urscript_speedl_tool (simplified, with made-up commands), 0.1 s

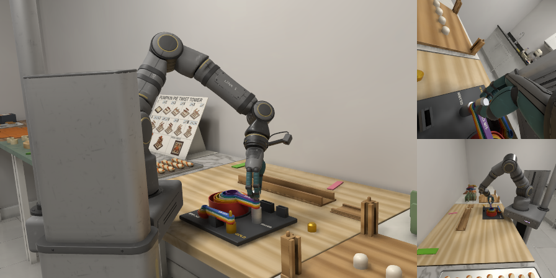R 102 349 1053, -1 100 -3, -38 -3 -93, 16, tips 13 24 105, 18 51 105, 4 52 105. Base. Camera 444, -1 19 98, 100 6 0

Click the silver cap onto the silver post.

speedl(in_tool([0.000, -0.001, 0.024, 0.00, 0.00, 0.00]), a=5)
rq_move(255)
set_thumb([0.000, 0.000, 0.000])
set_index([0.000, 0.000, 0.000])
set_middle([0.000, 0.000, 0.000])
set_base([0.000, 0.000, 0.00])
